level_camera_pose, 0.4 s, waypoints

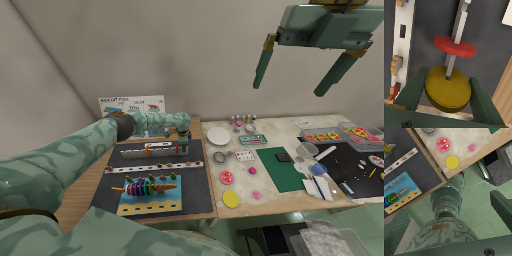R 200 128 249, 0 100 0, 96 0 -26, 110. L -49 625 460, 0 100 1, -8 -1 100, 54. Base. Camera 721, 0 71 70, 100 0 0
R550532312500600500596500474110 L488656365500600501492499600054 B500500500

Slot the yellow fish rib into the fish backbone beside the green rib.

L486643361500600501492499600053
